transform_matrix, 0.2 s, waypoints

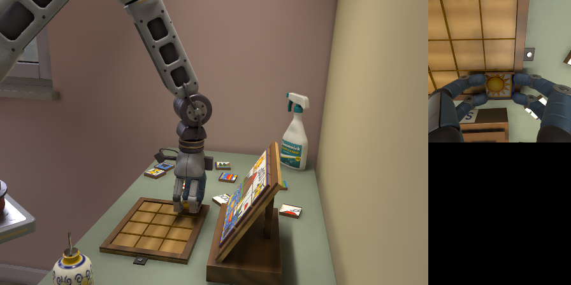R 726 -221 798, 0 0 -100, 83 56 0, 42, tips 18 -29 131, 18 30 131, -18 29 131, -18 -28 131. Base. Camera 142 -841 1242, 69 65 -31, 69 -72 4
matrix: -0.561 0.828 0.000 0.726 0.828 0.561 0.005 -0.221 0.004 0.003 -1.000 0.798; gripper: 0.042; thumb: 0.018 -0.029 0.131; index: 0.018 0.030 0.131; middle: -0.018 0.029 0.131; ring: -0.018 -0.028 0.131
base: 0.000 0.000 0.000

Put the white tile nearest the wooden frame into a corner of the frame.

matrix: -0.562 0.827 0.002 0.726 0.827 0.562 0.005 -0.221 0.004 0.004 -1.000 0.790; gripper: 0.027; thumb: 0.018 -0.020 0.126; index: 0.018 0.018 0.127; middle: -0.018 0.018 0.127; ring: -0.018 -0.018 0.127
